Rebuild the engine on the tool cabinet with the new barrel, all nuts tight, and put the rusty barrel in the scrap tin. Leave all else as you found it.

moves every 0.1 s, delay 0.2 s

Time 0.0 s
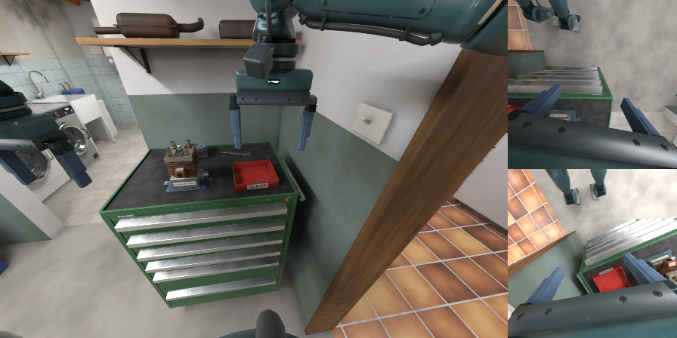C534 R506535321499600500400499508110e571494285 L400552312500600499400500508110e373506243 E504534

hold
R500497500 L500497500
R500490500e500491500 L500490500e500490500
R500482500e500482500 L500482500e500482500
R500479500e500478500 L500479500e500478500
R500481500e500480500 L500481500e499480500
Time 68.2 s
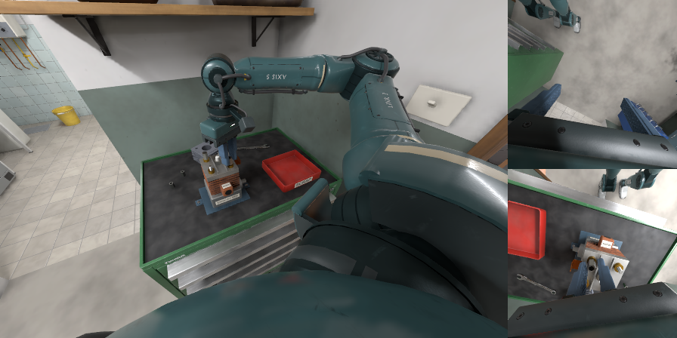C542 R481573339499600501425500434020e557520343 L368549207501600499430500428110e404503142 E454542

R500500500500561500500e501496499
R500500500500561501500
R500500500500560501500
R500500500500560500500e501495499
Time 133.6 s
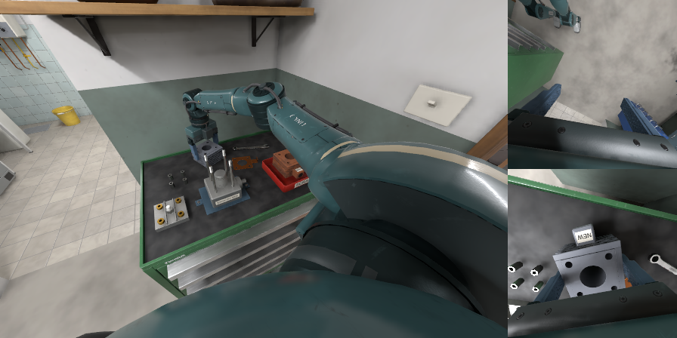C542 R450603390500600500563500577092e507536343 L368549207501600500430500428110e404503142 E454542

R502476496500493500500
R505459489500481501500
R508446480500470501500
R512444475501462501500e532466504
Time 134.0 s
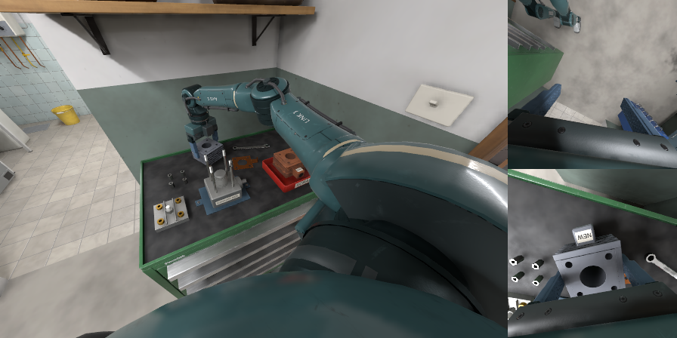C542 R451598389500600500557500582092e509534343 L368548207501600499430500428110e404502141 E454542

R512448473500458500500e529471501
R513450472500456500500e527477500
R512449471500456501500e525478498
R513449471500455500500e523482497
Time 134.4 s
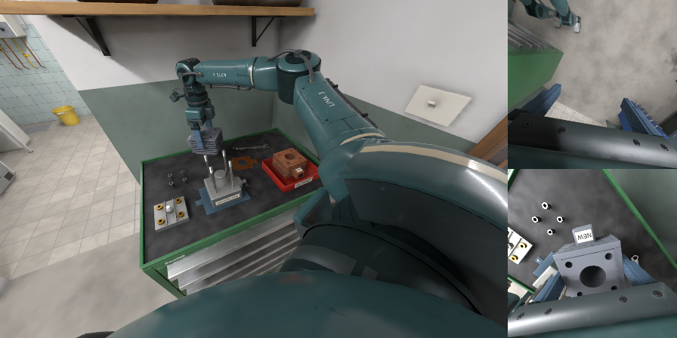C542 R456578378500600500502500600092e522522345 L368549207501600499430500428110e404503141 E454542

R513453470500455500500e519485497
R513464470500454500500e520489497
R514476470500453500500e520494498
R514486470500452500500e519499499
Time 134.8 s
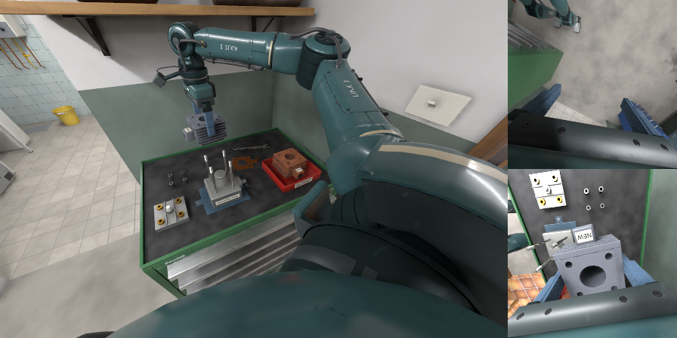C542 R462560366499600501439499580092e532515344 L368549207501600499430500428110e404503141 E454542

R514491469499452500500e518500499
R514495469499452500500e516503500
R513495470500453500500e515504500
R513498473500457500500e514505500
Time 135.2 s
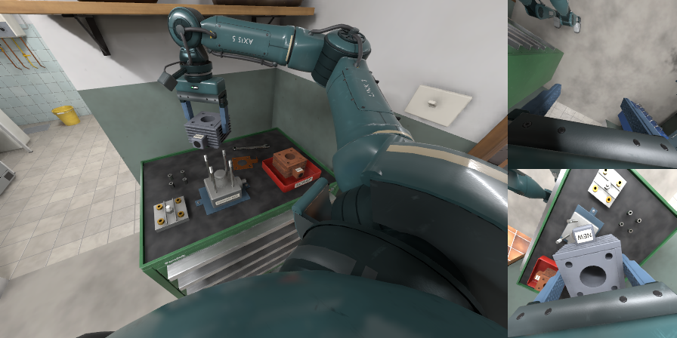C542 R468556353499600500402499520092e540514344 L368549207501600499430500428110e404503141 E454542

R511501477500464500500e511505500
R507506484500477500500e507504500
R503509492500489500500e504503500
R500505497e501501500
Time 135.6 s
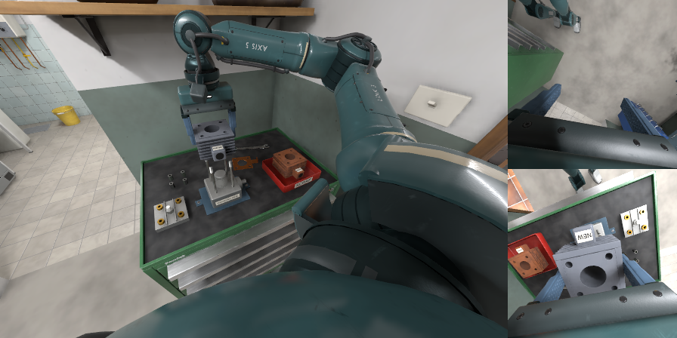C542 R473558343499600501408499461092e546516344 L368549207501600499430500428110e404503141 E454542

R500499499
hold
hold
hold
hold
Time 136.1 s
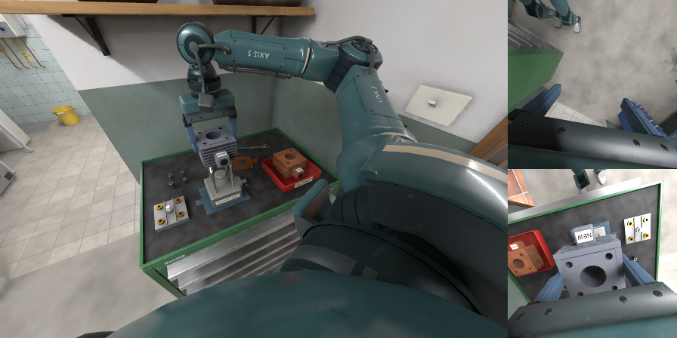C542 R473561342499600500410499456092e548518344 L368549207501600499430500428110e404503141 E454542

R500494499
hold
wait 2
R499498499
R499501499499499499500
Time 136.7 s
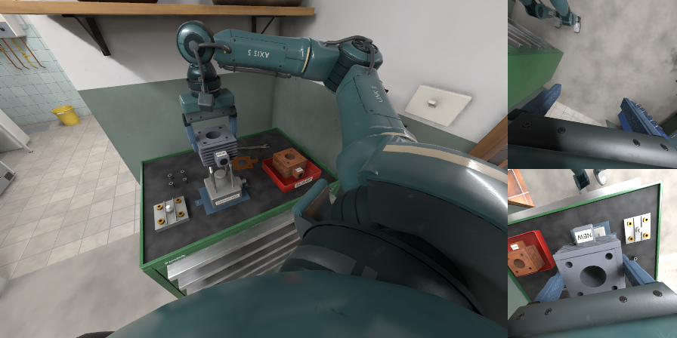C542 R473561342499600500410499457092e548517344 L368549207501600499430500428110e404503141 E454542

R500502498
R500501499500500500500
hold
hold
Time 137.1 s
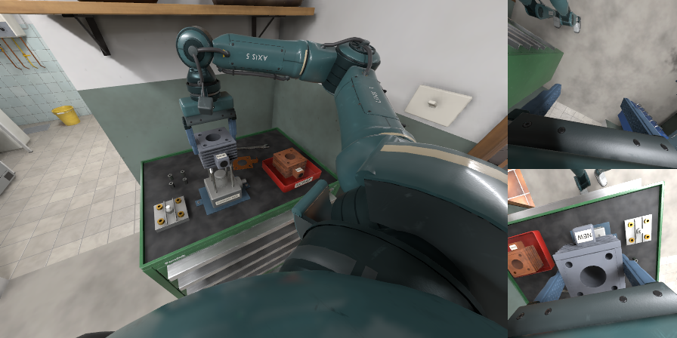C542 R473563342500600499410499456092e547518344 L368549207501600499430500428110e404503141 E454542

hold
R500505499
R500514499
R501520499
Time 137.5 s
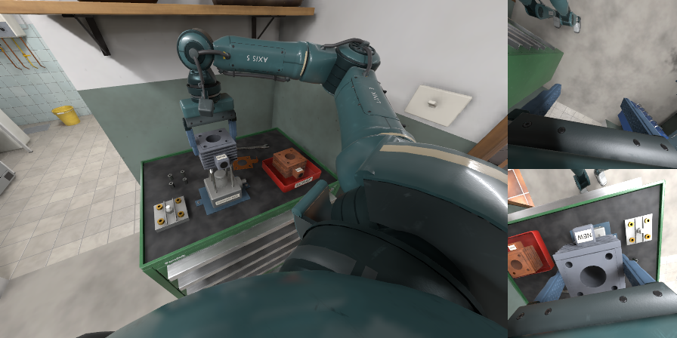C542 R473564342499600500410499456092e547518344 L368549207501600499430500428110e404503141 E454542

R501519499
R500519499
R500519499e500505501
R500519499e500504501
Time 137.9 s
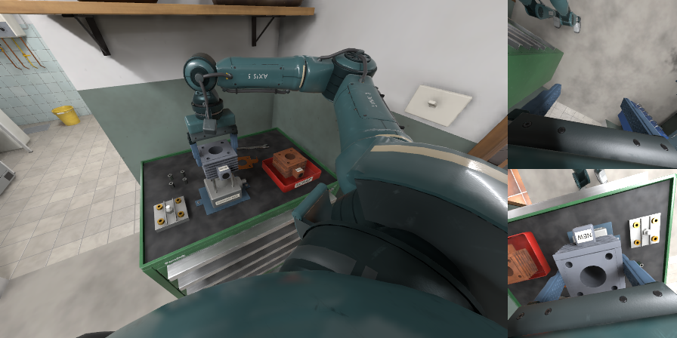C542 R473574342499600500410499456092e548522345 L368549207501600499430500428110e404503141 E454542

R500519499e499505501
R500516499e499505501
R500513499e499505501
R500507499e499504501
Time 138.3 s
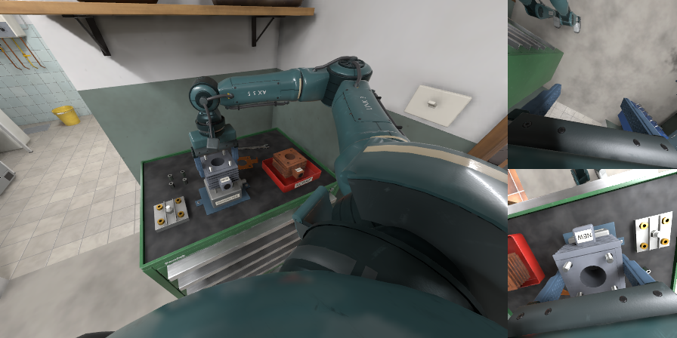C542 R473586342500600500410499456092e547526346 L368549207501600499430500428110e404503141 E454542

R500504499e499501500
Re500500500
R500496499
hold
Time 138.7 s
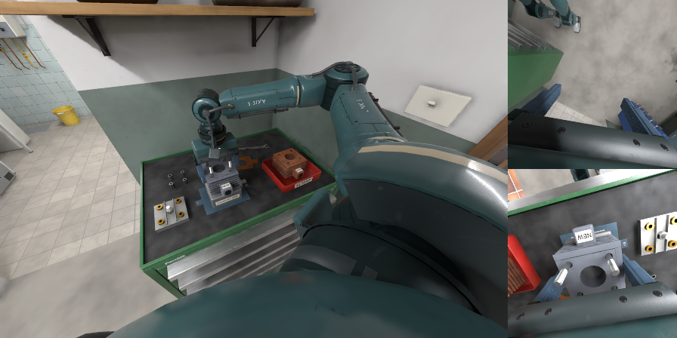C542 R473589342499600500410499456092e547527346 L368549207501600499430500428110e404503141 E454542

hold
hold
R500500499500500500518
hold
hold
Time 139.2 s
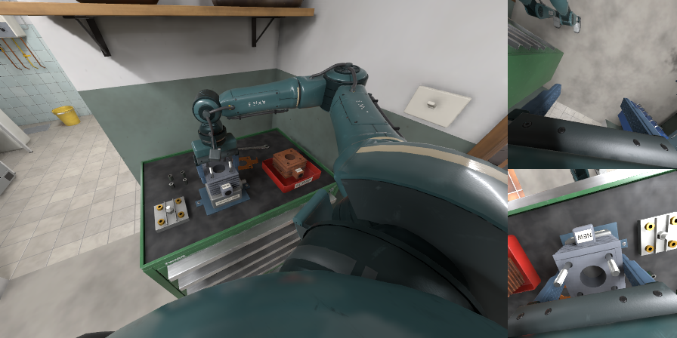C542 R473590342499600500410499456092e547528346 L368549207501600499430500428110e404503141 E454542

hold
hold
R501501500
hold
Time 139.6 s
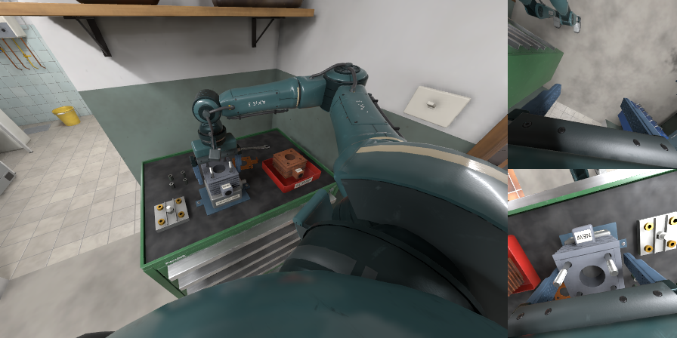C542 R472590342499600500410499456110e547528346 L368549207501600499430500428110e404503141 E454542

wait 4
R500500501
hold
hold
hold
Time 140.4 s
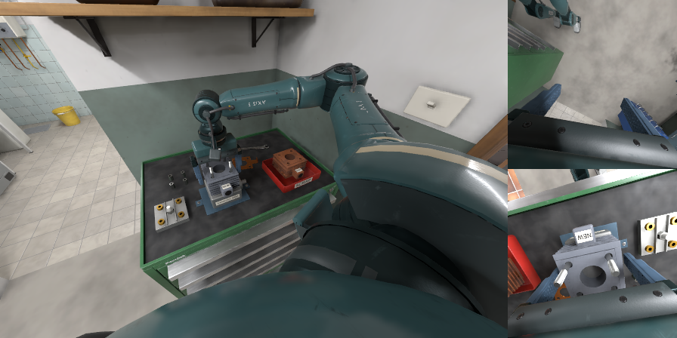C542 R473590342499600500410499456110e547528346 L368549207501600500430500428110e404503141 E454542

R500489500
R500477500
R500469500
R501468500e501486497
R502470503
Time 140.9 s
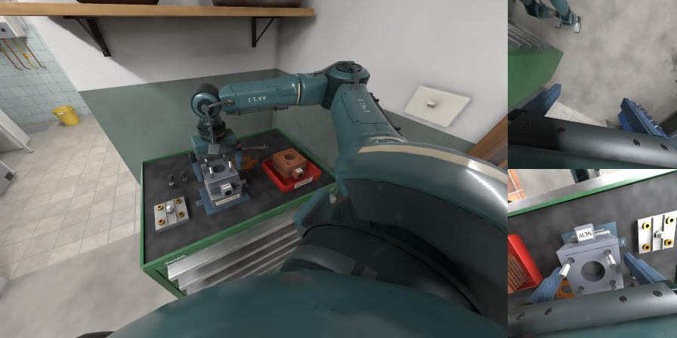C542 R473585342499600500410499456110e548527346 L368549207501600499430500428110e404503141 E454542

R505474507500501500460
R510483517500503500460
R517492527500505500460
R523498536500506500460
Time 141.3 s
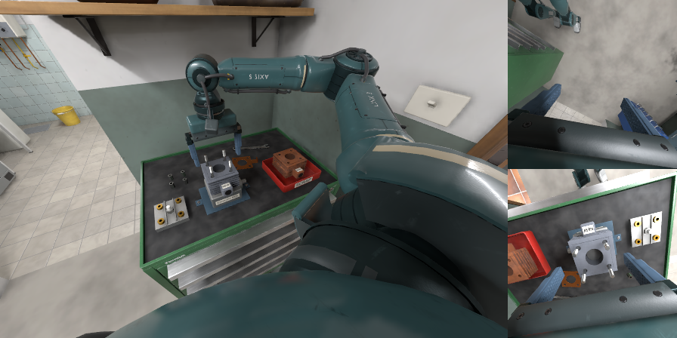C542 R474572343499600500410499457109e549521345 L368549207501600500430500428110e404503142 E454542

R526503541500506500460
R525513540501506499460
R523523538501506499460
R521532534500506500460e510508498
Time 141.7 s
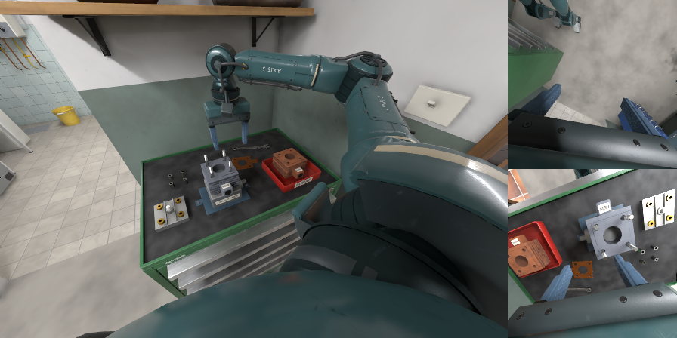C542 R483570358499600500407499464073e556524344 L368549207501600500430500428110e404503142 E454542

R520537531500505500461
R519538529501505500500
R518539529501505500500
R518538529501505500500
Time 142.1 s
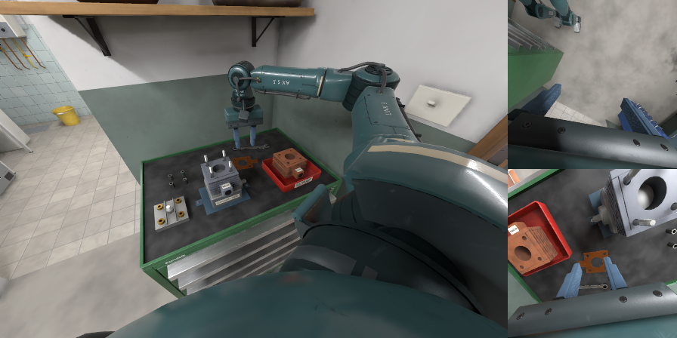C542 R492583373499600500404499472037e561528343 L368549207501600500430500428110e404503142 E454542

R517537527500504500500
R513530521500503500500
R509521514501502500500
R504511507
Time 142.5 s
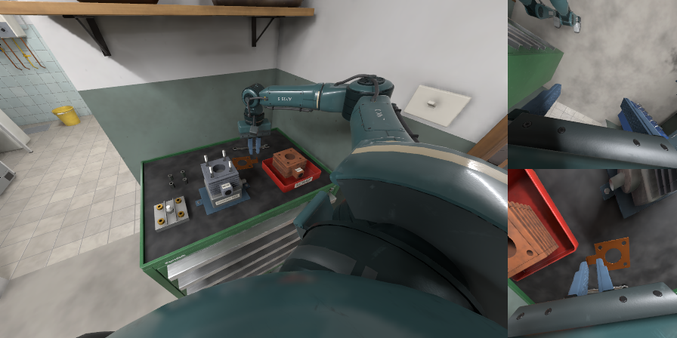C542 R501602386500600500402500479016e561534343 L368549207501600500430500428110e404503142 E454542

hold
hold
hold
hold
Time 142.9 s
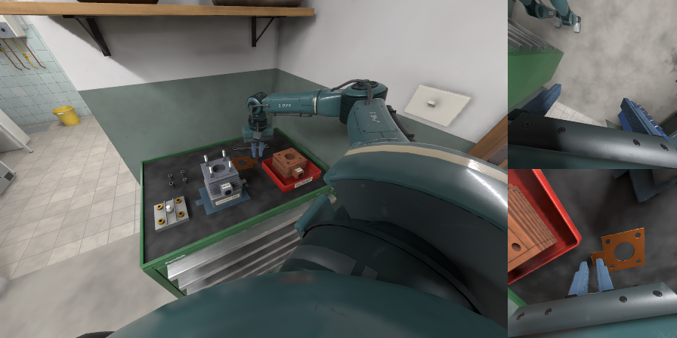C542 R503606389500600501402500481016e560535344 L368549207501600500430500428110e404503142 E454542

R500507500500501500500
R500513500
R500515499499501500500
R500512500
R500507500
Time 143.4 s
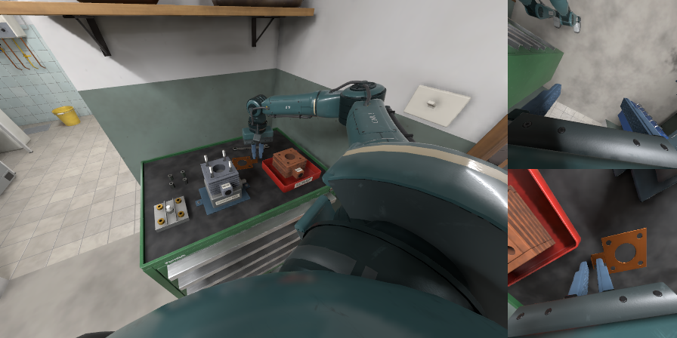C542 R503608389500600501402500482016e560536344 L368549207501600500430500428110e404503142 E454542

R500502500
hold
R500500500500500500484
hold
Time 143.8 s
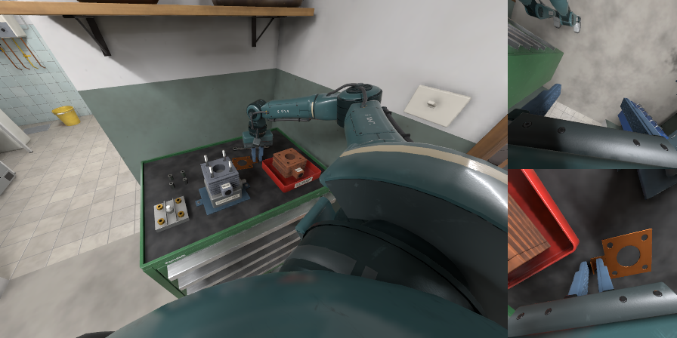C542 R502612389500600500402500482016e559537344 L368549207501600499430500428110e404503142 E454542

hold
hold
hold
hold
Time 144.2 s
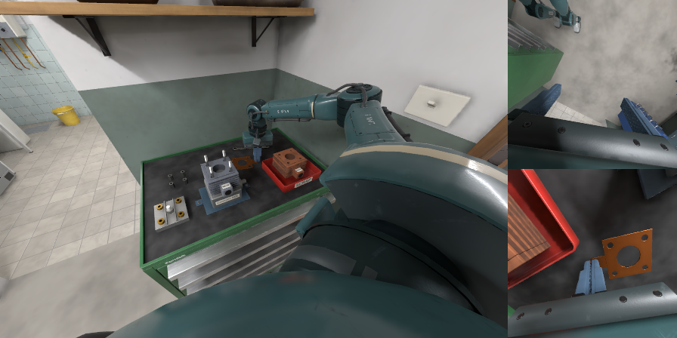C542 R502612389500600500402500482001e559537344 L368549207501600500430500428110e404503142 E454542

R500489499
R499476498
R497464494501499501500
R496457489500498500500
R495453487500497500500e506487497
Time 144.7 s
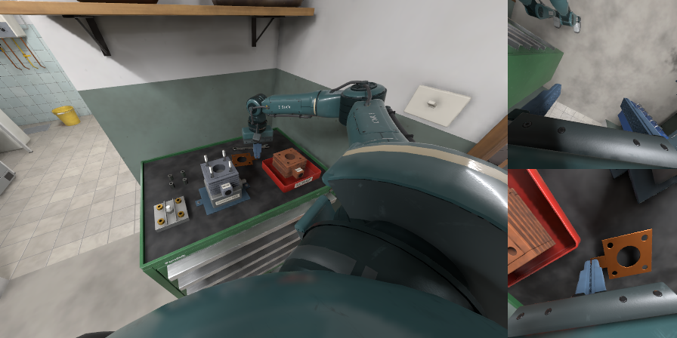C542 R502605388500600500402500482001e560536344 L368549207501600499430500428110e404503141 E454542

R494452485500497500500e505486497
R493451484500497500500e504487497
R493452483500496500500e501487498
R492455480500496500500
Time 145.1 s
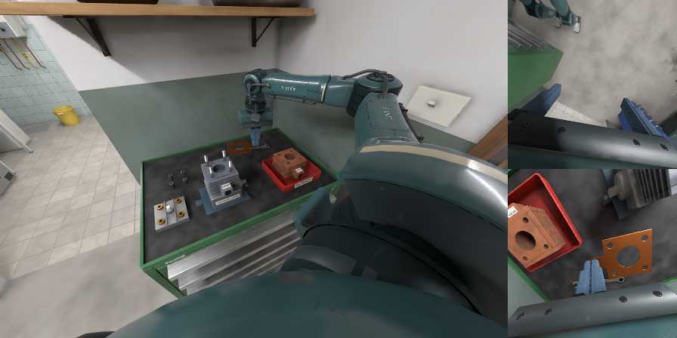C542 R500585382499600501403499478001e564531342 L368549207501600499430500428110e404503142 E454542

R491461477500496500500
R488474470499494500500
R486486465499493500500
R484495460500492500500
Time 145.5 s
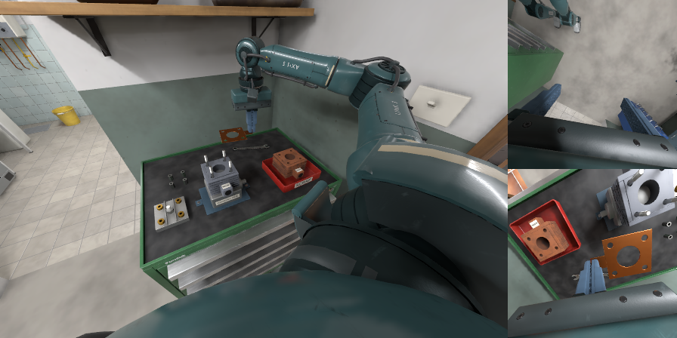C542 R496567373499600501404499471001e564526341 L368549207501600499430500428110e404503142 E454542

R483499457500491500500
R486503463499493500500
R490507474499495500500
R494511486
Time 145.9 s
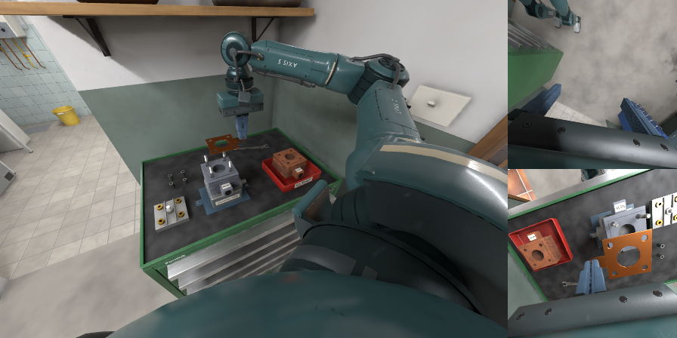C542 R489565356499600501408500460001e562524342 L368549207501600499430500428110e404503142 E454542

R497513494e500501500
R499509498e502498499
R500503499500499501500e501499499
hold
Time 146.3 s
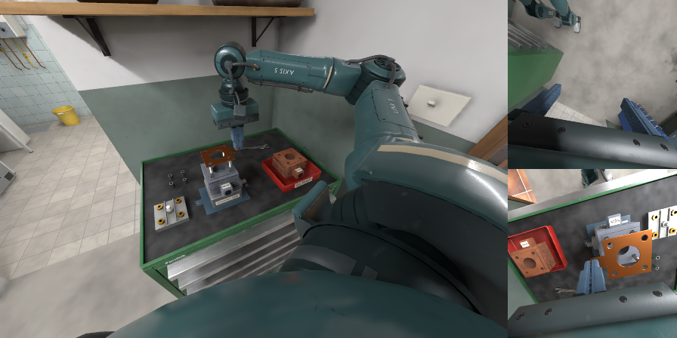C542 R487570350500600501410500457001e561525342 L368549207501600499430500428110e404503141 E454542

hold
R500499501
hold
hold
hold
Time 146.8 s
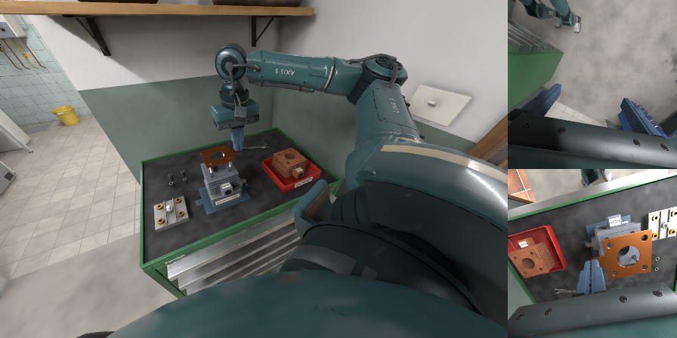C542 R487570350499600501410499456001e562524342 L368549207501600500430500428110e404503142 E454542

R500503499
R499505499499500499500
R499506499
R500506500
hold
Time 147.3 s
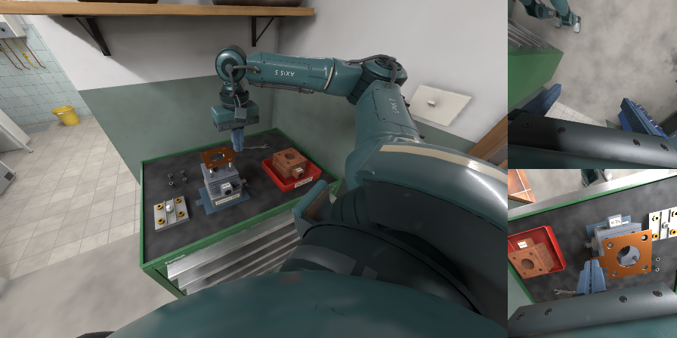C542 R487571350499600500410499456001e561524342 L368549207501600500430500428110e404503142 E454542

hold
hold
R500508500
R500515500
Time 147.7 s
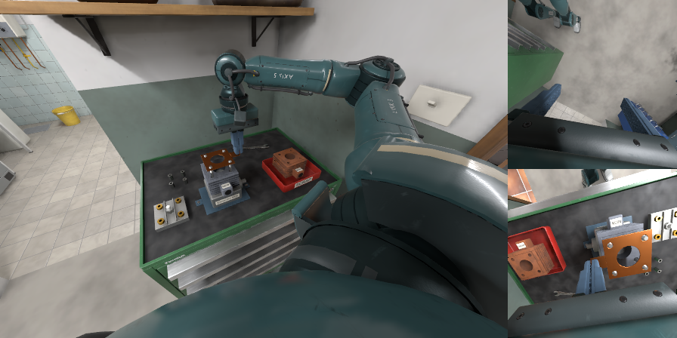C542 R487572350500600500410500456001e561525342 L368549207501600499430500428110e404503142 E454542

R500517500
R500514500
R500511499
R500508499
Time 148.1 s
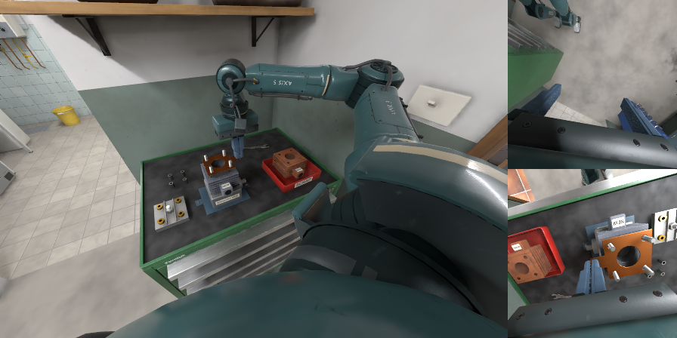C542 R487577350500600500410500456001e561526342 L368549207501600499430500428110e404503142 E454542

hold
hold
hold
R500501500500500500515
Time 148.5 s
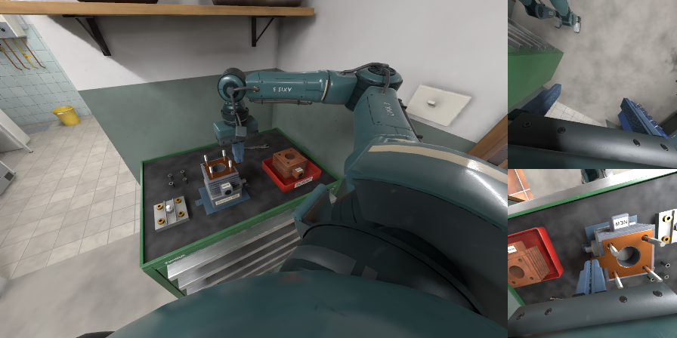C542 R487581350500600500410500456001e562528343 L368549207501600500430500428110e404503142 E454542

hold
hold
hold
hold
hold
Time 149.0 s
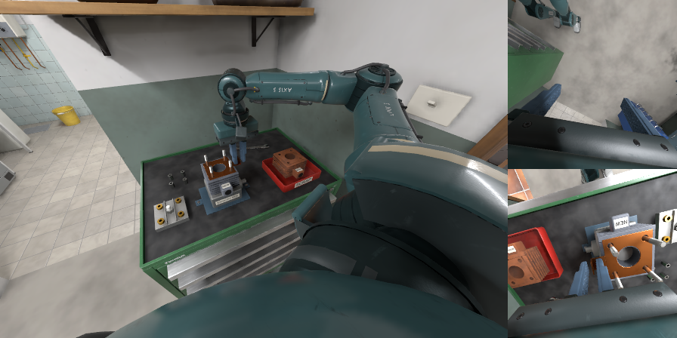C542 R487581350500600500410500456016e562528342 L368549207501600500430500428110e404503142 E454542

R500488500
R499477500500501500500
R494474497500505500500
R488478494500510500540
R478486489500519500540
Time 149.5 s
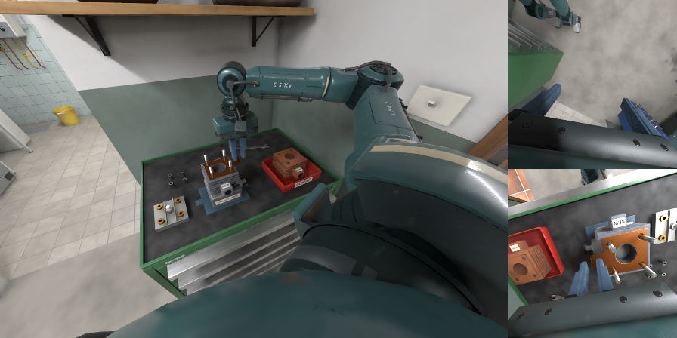C542 R487576350499600500410499457016e561527342 L368549207501600499430500428110e404503142 E454542

R468494484500527500540e470484505
R459499479500534500540
R455500477500538500540
R454502476500540500540
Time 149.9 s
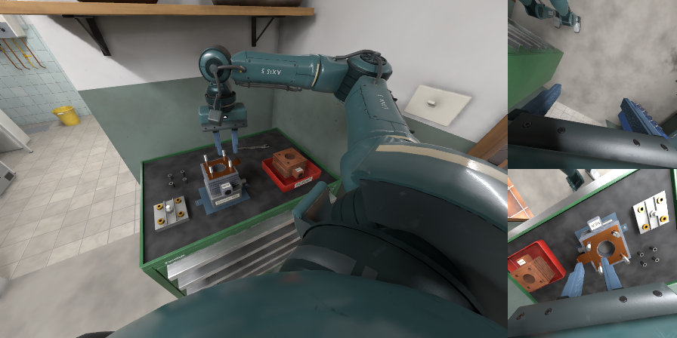C542 R478570345499600500402499482037e552521344 L368549207501600499430500428110e404503142 E454542

R455504478501539501540
R460515480500535501540
R465526482500532501537e462501497
R468535484500528500500e464505496
